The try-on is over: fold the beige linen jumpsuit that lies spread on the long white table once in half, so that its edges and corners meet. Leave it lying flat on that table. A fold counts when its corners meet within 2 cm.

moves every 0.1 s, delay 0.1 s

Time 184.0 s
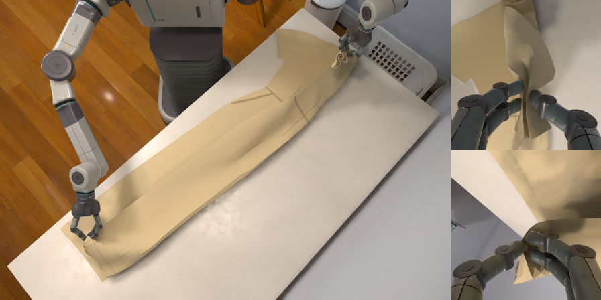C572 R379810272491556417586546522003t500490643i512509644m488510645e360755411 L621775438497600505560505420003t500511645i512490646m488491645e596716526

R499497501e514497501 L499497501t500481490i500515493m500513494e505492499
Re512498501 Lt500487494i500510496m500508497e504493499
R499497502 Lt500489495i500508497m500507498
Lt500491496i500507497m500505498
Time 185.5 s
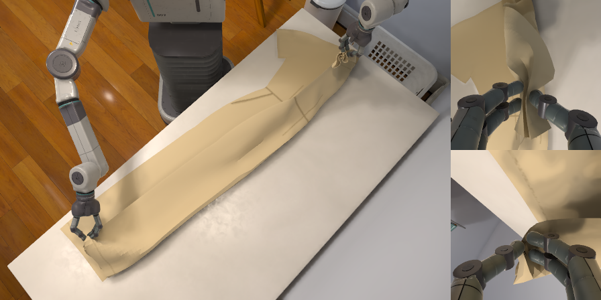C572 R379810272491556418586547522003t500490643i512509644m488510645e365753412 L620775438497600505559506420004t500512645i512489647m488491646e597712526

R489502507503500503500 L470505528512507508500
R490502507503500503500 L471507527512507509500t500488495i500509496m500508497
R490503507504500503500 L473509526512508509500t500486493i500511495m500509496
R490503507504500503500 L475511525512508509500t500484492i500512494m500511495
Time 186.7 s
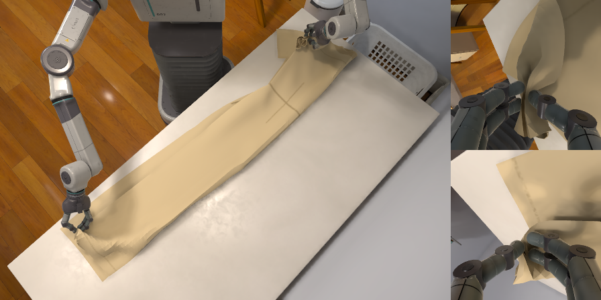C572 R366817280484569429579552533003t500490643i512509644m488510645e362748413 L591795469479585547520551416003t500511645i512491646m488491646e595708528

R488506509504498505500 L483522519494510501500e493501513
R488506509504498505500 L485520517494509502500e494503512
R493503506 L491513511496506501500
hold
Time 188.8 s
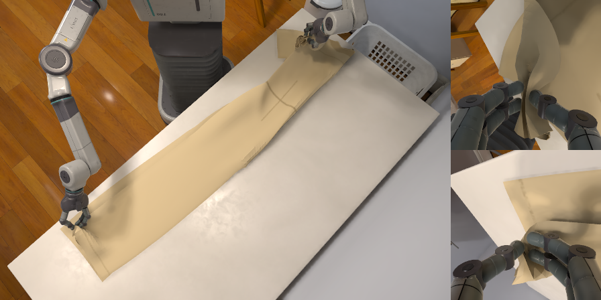C572 R363820282481570431575556536003t500490643i512509644m488510645e360748414 L592792467482589541519544412004t500511645i512490646m488491646e593707531

R505495499498500499500 L518470478496491495500e506501492
R507495498498500498500 L519467475494490493500e505501493
R509492497498500498500 L519465473492490493500e505501493
R509492497498501498500 L520465472491489493500e506502491
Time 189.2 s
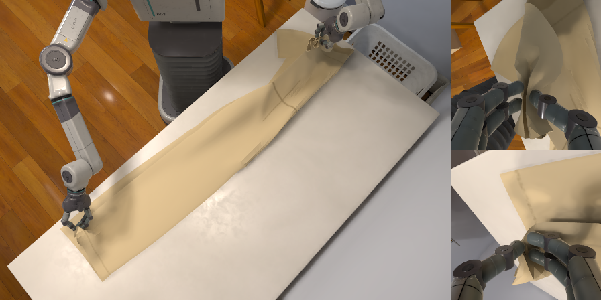C572 R366818281482569430576555534003t500490643i512509644m488510645e361748414 L600780457484593534533537413004t500511645i512490646m488491646e595708529

R509493498 L520469472491489493500
R507493498498500499500 L520476472491490492500
R505494498498500499500 L519485474492491493500
L521492475491492493500
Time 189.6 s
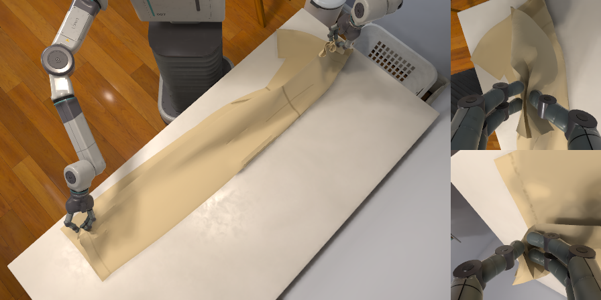C572 R370816279483567428577554533003t500490643i512509644m488510645e362748413 L609768443489598519550522416004t500511645i512490646m488491646e597709525

R500498501499500499500 L521497476491494494500
L516500484492497495500t500490495i500508497m500507497
R498498501 L508503493494499496500t500487494i500510496m500508496
R497499501 L501509505497502497500t500485493i500511495m500510496
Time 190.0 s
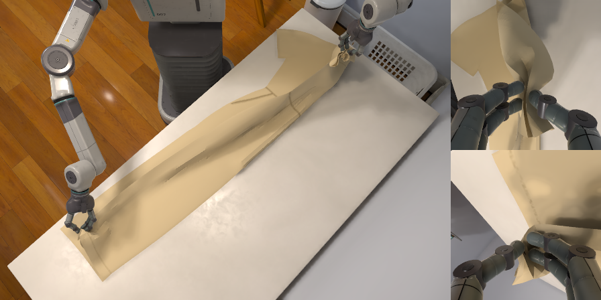C572 R370815279484567427578554532003t500490643i512509644m488510645e362748413 L618767433496600507558508419004t500511645i512490646m488491646e599710522

R496499501 L496515513499506499500t500487494i500510496m500509497
R496499502 L493519517500508501500t500486493i500511495m500510496e496505511
R496499502501500500500 L492520519502510502500t500484492i500513495m500511495
R495500502501500501500 L490521521503512503500t500482491i500514494m500513495
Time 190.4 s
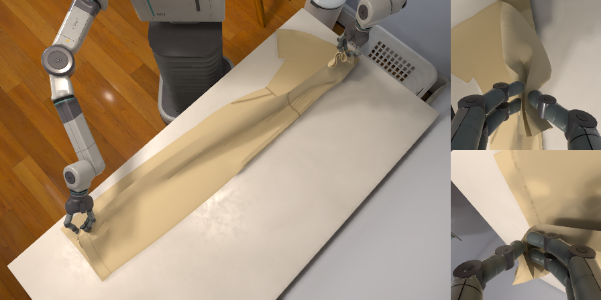C572 R369815279484567427578554532003t500490643i512509644m488510645e362748413 L617773437498600504553505415003t500511645i512490646m488491646e597711527

R494500502501499501500 L487521522503513503500t500480490i500515493m500514494
R493502504502499501500 L483522524503513504500i500515493
R492502504 L480521526503513504500
R491503505501500502500 L477523529504514504500
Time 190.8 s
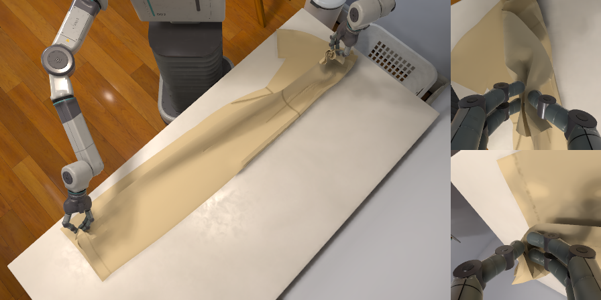C572 R367816279484568429577554534003t500490643i512509644m488510645e362748413 L612783445494599509536511407002t500511645i512491646m488492646e594711532

R490503505501499502500 L477522528503513503500e491501513
R494501503501499501500 L485513518502508502500
R497499502
hold
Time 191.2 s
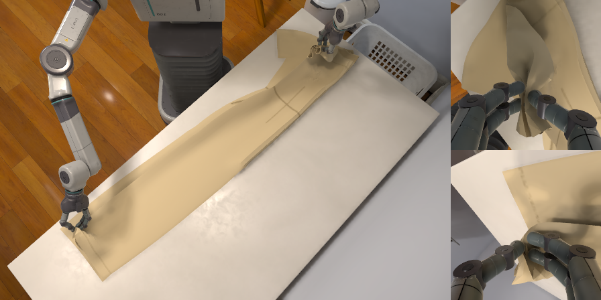C572 R364818281483569430576554535003t500490643i512510644m488510645e361749413 L604792456492599515519516403002t500511645i512491646m488492646e590711537

Lt500485493i500511495m500510496
Lt500491496i500506497m500505498
hold
hold
Lm500506498
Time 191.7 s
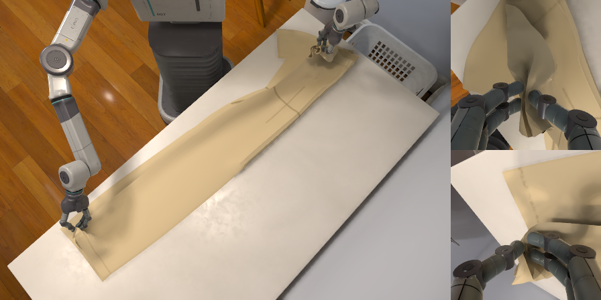C572 R364818281483569430576554535003t500490643i512510644m488510645e361748413 L604792456491598515519516403003t500511645i512490646m488491646e590711537

hold
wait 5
R495501503501500501500 L492509511501504501500
R492503506502500502500 L484521520503508502500
R490504507502499503500e500498500 L480526525504511502500
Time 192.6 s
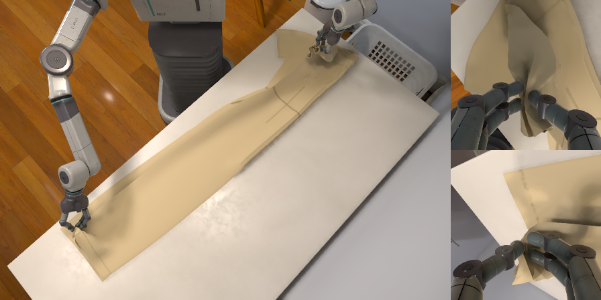C572 R363819281482570431575555536003t500490643i512510644m488510645e361748413 L602795459491598516515518403003t500511645i512490646m488491646e590711538

R490503507502499503500 L481524524504511502500t500489495i500509497m500508497
R491503506502499503500 L482524522503510502500t500487494i500511496m500509496e498501503
R491504507503499503500 L482524521503509502500t500485492i500512495m500511495e499502502
R491505507503499504500 L482523521502507501500t500487494i500510496m500509496
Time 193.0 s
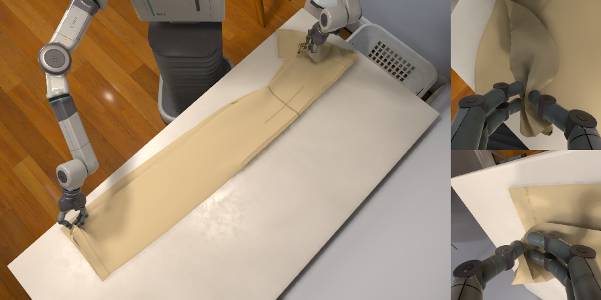C572 R360821284480572433573557539003t500490643i512510645m488510645e360747414 L594806468491597523500523403003t500511645i512490646m488491646e588710540

R491505506503499504500i500488495 L481523521500506501500t500485493i500512495m500511496
R492506506503499504500 L482522520499506500500t500487494i500510496m500509497
R493506506503498504500 L482521518500506500500t500485493i500512495m500511496
R494506505503498504500 L483519516500505500500t500483492i500513494m500512495e501501500
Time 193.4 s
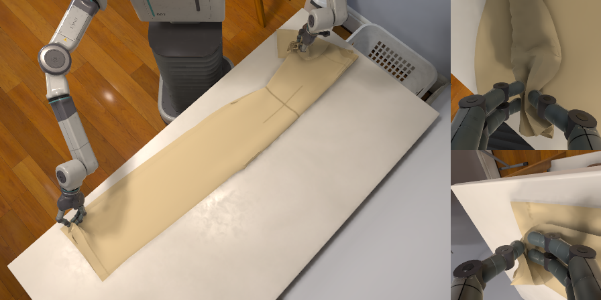C572 R357824286477574436569558543003t500490643i512510645m488510645e359748414 L587817477492597524490523403003t500511645i512490646m488491646e586709542

R495505504502499504500 L485516513500503500500t500481490i500515493m500514493e501503501
R496505505501499503500 L487514512499502500500t500480489i500516492m500515493e501502501
R497506505501499502500 L488512511499502500500e501499498
R497504504500500502500 L489510510499502499500e504493493
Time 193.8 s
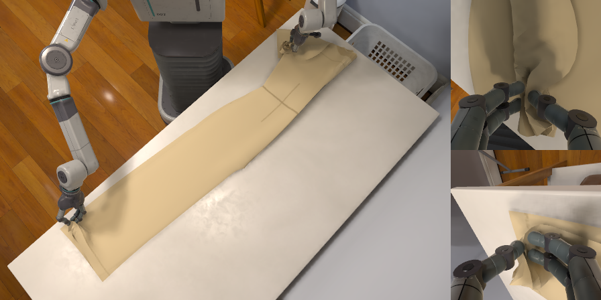C572 R355827287475574438565560546003t500490643i512510645m488510644e360749414 L581824482493597524486523404002t500511645i512491646m488491646e586710542

R498505503500500502500 L490509508500502499500i500515493e507490488
R499502502 L493504505e505492490
R499502502 L497501502500501500500e503497495
Rm500488495 L499499501
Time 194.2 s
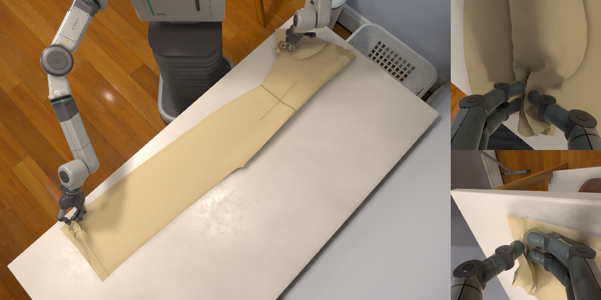C572 R355828288474574438564561546003t500490643i512509644m488510645e360750414 L578827484494597524484523404002t500510645i512491646m488491646e587706539

hold
hold
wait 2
R500497500 L505484493501497501500
R502495500500500499500 L511469485502494501500
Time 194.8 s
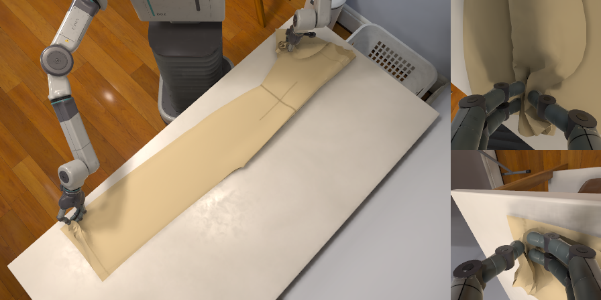C572 R355828288474574438564561546003t500490643i512509644m488510645e360750414 L578827484495597523484522404002t500510645i512491646m488491646e587706539

R503493499 L514462481502492500500e498497502
R503493499499500499500 L515462480502492500500t500480490e501500500
R503492500499500499500 L515463480503492501500e504501496
R503494500500500498500 L516463478503492501500e507501492
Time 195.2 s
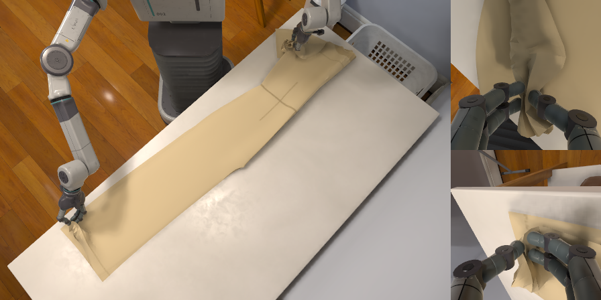C572 R356826287475574438565561546003t500490643i512510644m488510645e360749414 L583814476492596525494525403002t500510645i512491646m488491646e585704540

R503494499499500498500 L516464477501490499500e507501492
R503493499 L516464477500488497500e507500493
R503494500498501498500 L517464476499487497500t500483491i500513494m500513494
R504494499 L518464474499487497500t500489495i500508497m500508497
